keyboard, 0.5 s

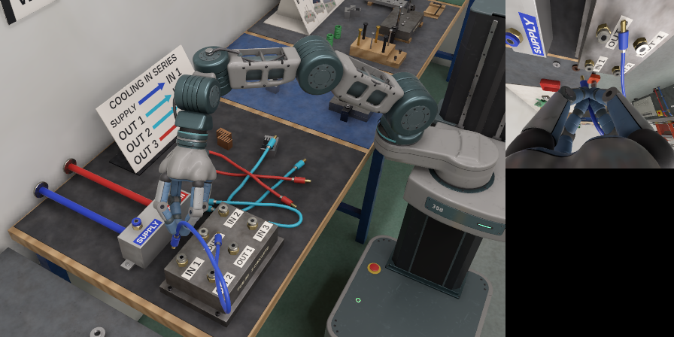R -142 808 693, -14 81 -58, 55 -42 -72, 5, tips 0 -10 160, 8 0 160, 0 14 157, -15 0 157. Base. Camera 1833, 0 69 73, 100 0 0

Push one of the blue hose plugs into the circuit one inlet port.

> x5
